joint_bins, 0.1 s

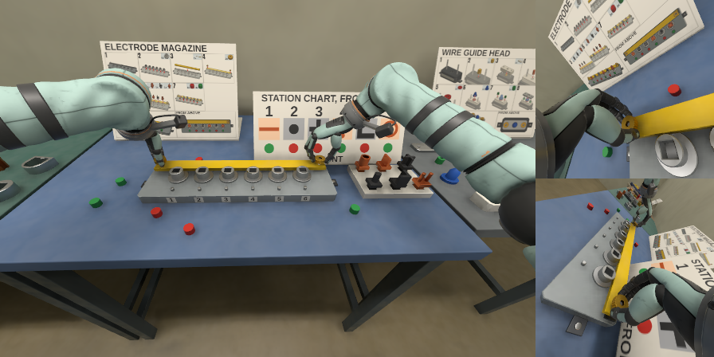R joints 103 55 -54 61 136 -94 -15, 698 -166 57, 0 0 -100, 30 96 0, 20, tips 13 23 104, 17 55 105, 3 55 105. L joints 121 66 -89 87 99 -93 106, 706 242 57, 0 0 -100, -88 -47 0, 19, tips 13 -23 105, 19 -55 105, 3 -54 105. Torso joints 72. Base. Head -3 18. Camera 295 -5 340, 76 -5 -65, -5 -100 2

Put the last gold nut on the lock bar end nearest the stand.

128 136 122 146 107 147 161 15 128 126 129 128 129 129 128 129 129 122 134 136 130 126 143 97 15 128 131 129 128 126 128 128 127 128 128 128 128 128 128 128
